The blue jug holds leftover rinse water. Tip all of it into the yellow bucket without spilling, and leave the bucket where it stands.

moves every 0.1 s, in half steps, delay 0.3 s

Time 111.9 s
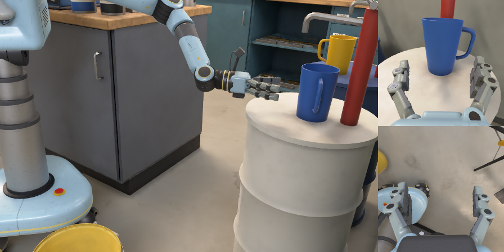C525 R264610418500600499401500484104e251580493 L574583499596500473473500404104e486537571

hold
hold
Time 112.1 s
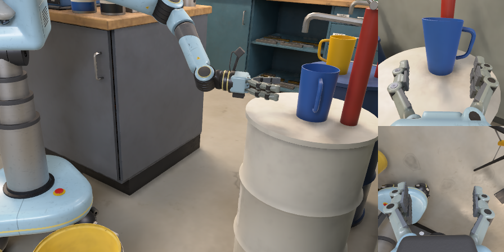C525 R264610418500600499401500484104e251580493 L574583499596500473473500404104e486537571

hold
hold
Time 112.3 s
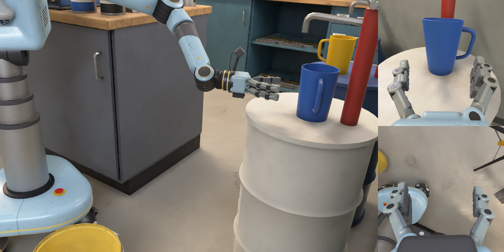C525 R264610418500600499401500484104e251580493 L574583499596500473473500404104e486537571

hold
hold
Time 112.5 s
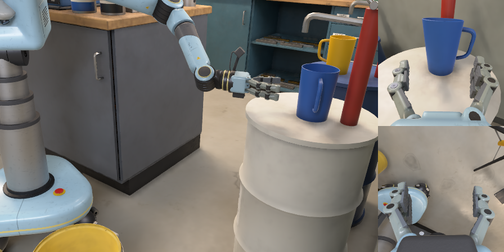C525 R264610418500600499401500484104e251580493 L574583499596500473473500404104e486537571

hold
hold
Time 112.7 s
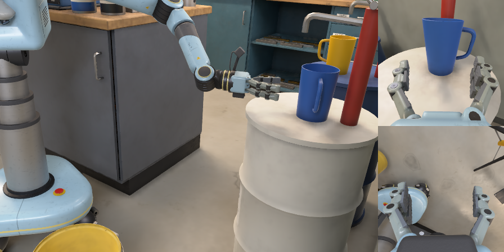C525 R264610418500600499401500484104e251580493 L574583499596500473473500404104e486537571

hold
hold
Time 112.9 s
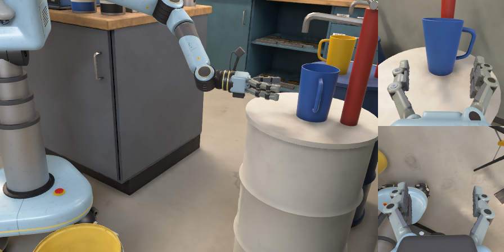C525 R264610418500600499401500484104e251580493 L574583499596500473473500404104e486537571

hold
hold
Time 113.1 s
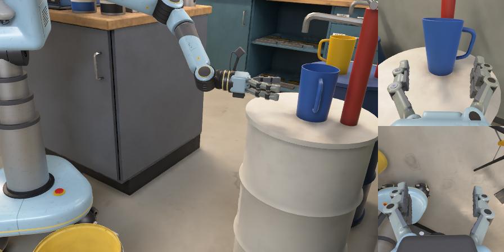C525 R264610418500600499401500484104e251580493 L574583499596500473473500404104e486537571

hold
hold
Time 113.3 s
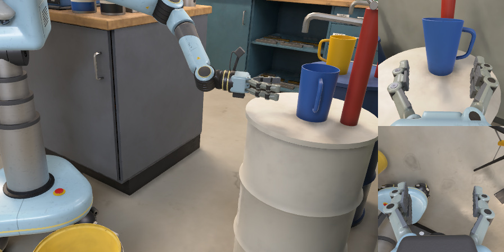C525 R264610418500600499401500484104e251580493 L574583499596500473473500404104e486537571

done
